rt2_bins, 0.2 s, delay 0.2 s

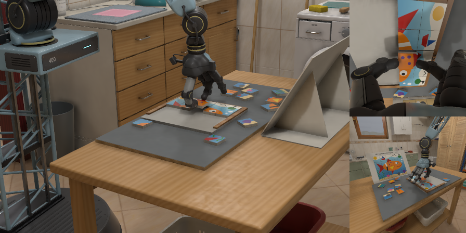R 657 94 50, 1 8 -100, 12 99 8, 39, tips 0 -33 158, 30 117 163, 0 30 160, -30 113 166. Camera 1407 -1544 667, -43 83 -35, 89 45 -3

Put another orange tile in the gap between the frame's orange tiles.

0 128 128 128 128 128 128 214 128 128 128 128 128 128 128 128 128 128 128 128
